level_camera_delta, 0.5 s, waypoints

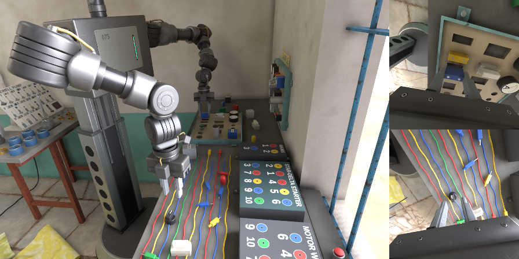R -101 450 536, 0 100 0, 93 0 -37, 32. L 17 498 1242, -3 98 -20, 99 0 -17, 41. Base. Camera 555, -3 43 90, 100 8 0

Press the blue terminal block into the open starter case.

R500500500 L500506501500500500490 B500500500
